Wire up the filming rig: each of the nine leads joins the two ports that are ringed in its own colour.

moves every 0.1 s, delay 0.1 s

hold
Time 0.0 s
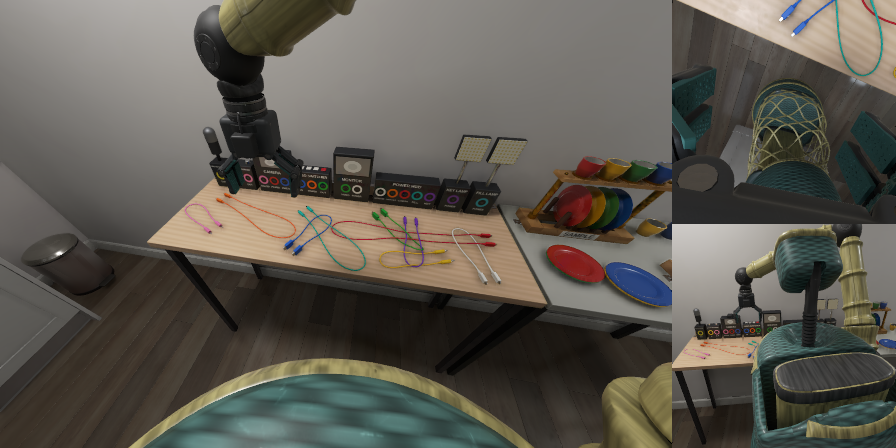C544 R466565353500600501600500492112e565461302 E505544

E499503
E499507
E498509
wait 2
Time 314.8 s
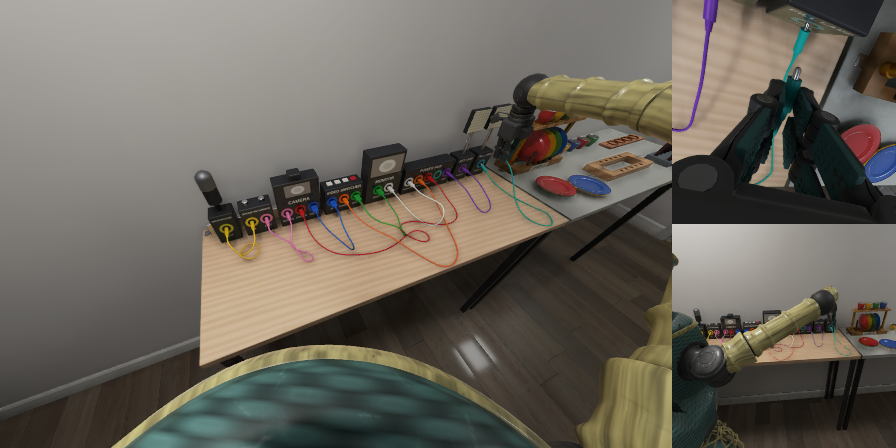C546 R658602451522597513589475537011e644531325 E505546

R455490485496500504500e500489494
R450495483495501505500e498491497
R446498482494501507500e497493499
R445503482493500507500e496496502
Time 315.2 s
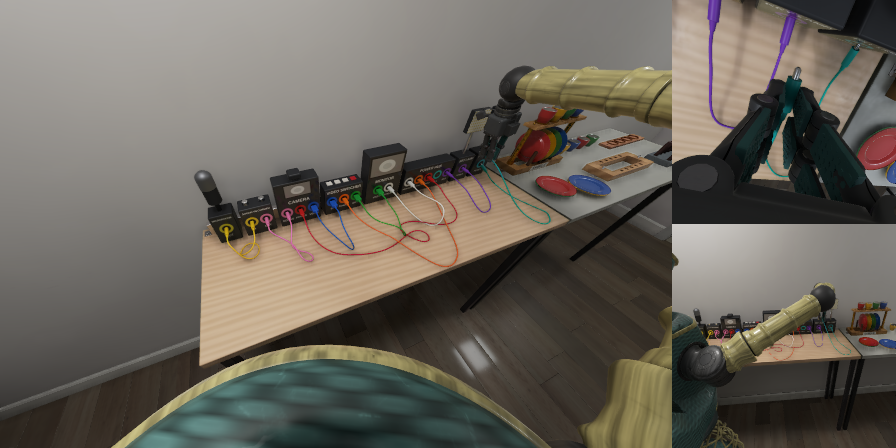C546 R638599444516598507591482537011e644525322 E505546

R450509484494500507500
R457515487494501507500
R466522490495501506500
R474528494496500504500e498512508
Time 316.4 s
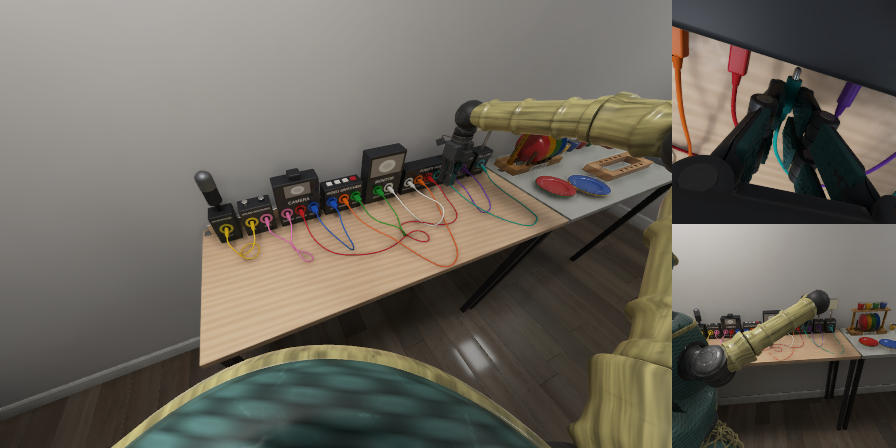C546 R609622440502600495593500538011e639533331 E505546

R499499502
R499499501
hold
hold
hold
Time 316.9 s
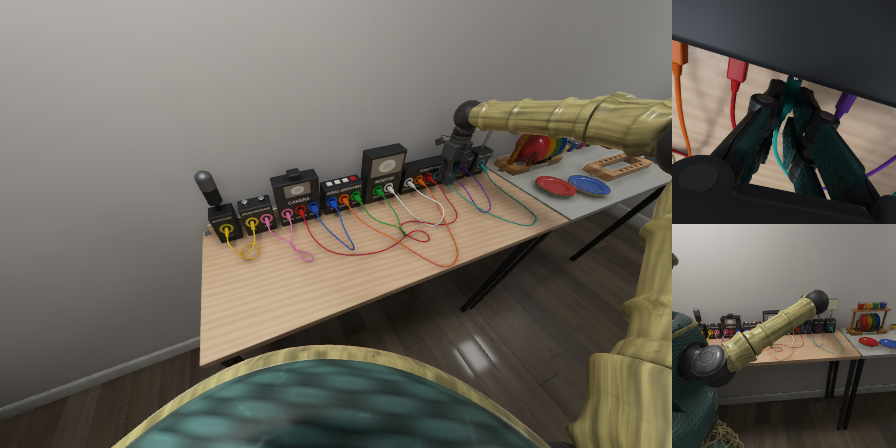C546 R609623441502600495593500538011e638533332 E505546

R500499500
hold
R500499501
hold
R499499502
R498499503
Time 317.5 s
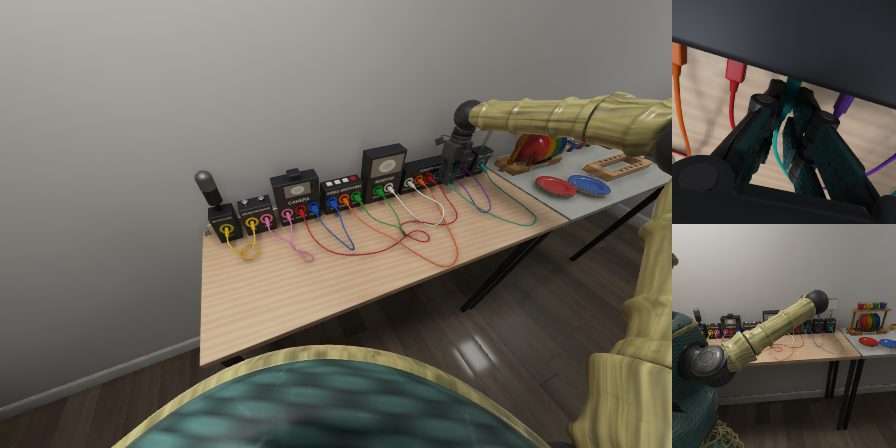C546 R609622441502600495593500538011e638533332 E505546

R498499504
R498499504
R498499504
R497499504
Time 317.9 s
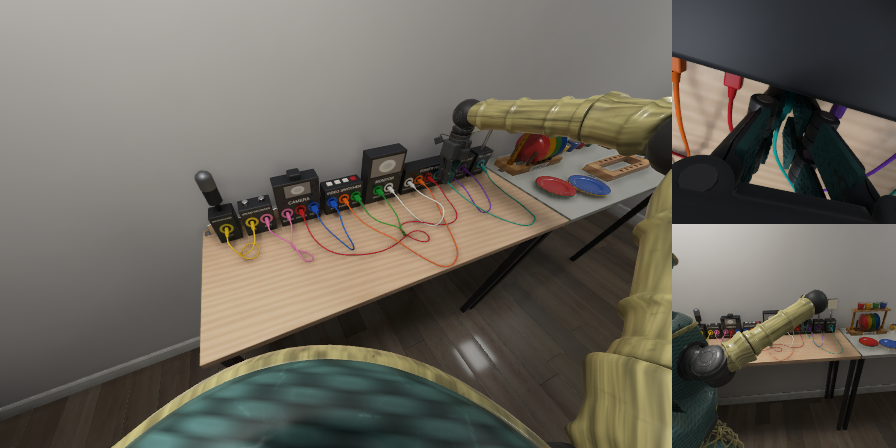C546 R609622443502600495593500538011e636534333 E505546

R497499504
R497499505
hold
R498499503
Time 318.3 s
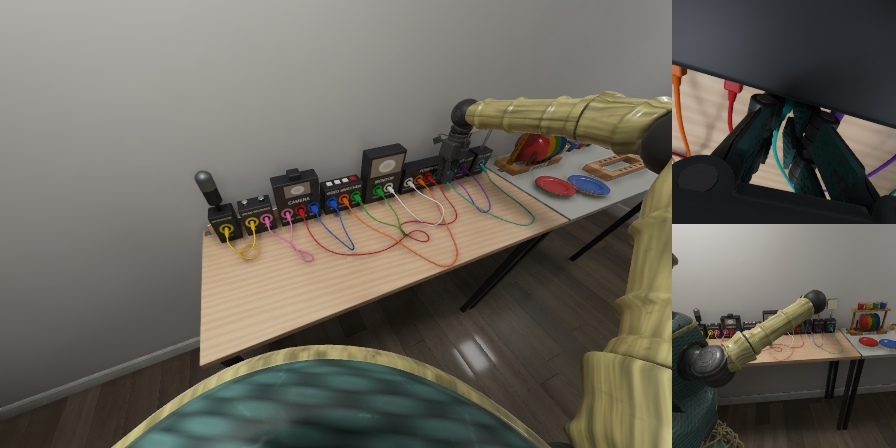C545 R608622444503600494593500538011e635534334 E505546

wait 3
R497499504
R497499506
R496499507
R496499507
R496499507e499504502
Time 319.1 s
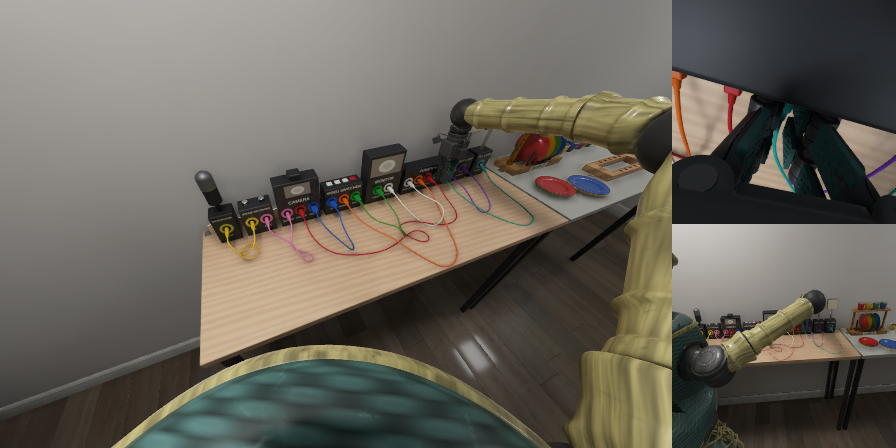C545 R608622445503600494593500538011e634534335 E505546

R496499507
hold
hold
R497499506
R497499505
